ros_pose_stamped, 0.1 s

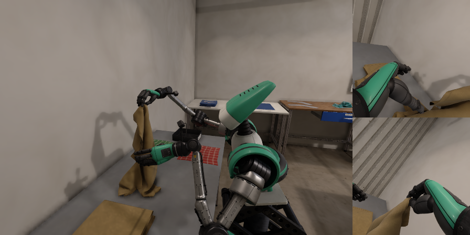R 617 22 475, 30 68 -67, 29 60 75, 0, tips 15 50 120, 23 60 126, 5 53 123, -12 51 122, -28 54 109. L 530 210 312, 77 -54 -34, -58 -82 0, 96, tips 15 12 123, 21 -106 124, 4 -106 125, -12 -107 122, -28 -104 102. Base. Camera 252 884 681, 20 -94 -29, -98 -20 -1
right_pose: {position: {x: 0.6167, y: 0.0217, z: 0.4751}, orientation: {x: 0.197, y: 0.891, z: 0.401, w: 0.081}}
right_gripper: {position: 0.0000}
right_thumb: {thumb_x: 0.0146, thumb_y: 0.0504, thumb_z: 0.1205}
right_index: {index_x: 0.0227, index_y: 0.0599, index_z: 0.1261}
right_middle: {middle_x: 0.0045, middle_y: 0.0526, middle_z: 0.1230}
right_ring: {ring_x: -0.0123, ring_y: 0.0512, ring_z: 0.1218}
right_little: {little_x: -0.0279, little_y: 0.0541, little_z: 0.1094}
left_pose: {position: {x: 0.5300, y: 0.2099, z: 0.3119}, orientation: {x: 0.780, y: -0.250, z: 0.547, w: 0.174}}
left_gripper: {position: 0.0960}
left_thumb: {thumb_x: 0.0151, thumb_y: 0.0120, thumb_z: 0.1231}
left_index: {index_x: 0.0211, index_y: -0.1057, index_z: 0.1242}
left_middle: {middle_x: 0.0040, middle_y: -0.1062, middle_z: 0.1253}
left_ring: {ring_x: -0.0125, ring_y: -0.1069, ring_z: 0.1215}
left_little: {little_x: -0.0281, little_y: -0.1044, little_z: 0.1022}
base: {forward: 0.0000, left: 0.0000, turn_left: 0.000}

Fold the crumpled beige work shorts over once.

right_pose: {position: {x: 0.6078, y: -0.0035, z: 0.4478}, orientation: {x: 0.206, y: 0.902, z: 0.372, w: 0.076}}
right_gripper: {position: 0.0001}
right_thumb: {thumb_x: 0.0189, thumb_y: 0.0702, thumb_z: 0.1085}
right_index: {index_x: 0.0200, index_y: 0.0396, index_z: 0.1178}
right_middle: {middle_x: 0.0048, middle_y: 0.0482, middle_z: 0.1208}
right_ring: {ring_x: -0.0123, ring_y: 0.0516, ring_z: 0.1218}
right_little: {little_x: -0.0278, little_y: 0.0536, little_z: 0.1094}
left_pose: {position: {x: 0.5298, y: 0.2097, z: 0.3122}, orientation: {x: 0.780, y: -0.249, z: 0.547, w: 0.173}}
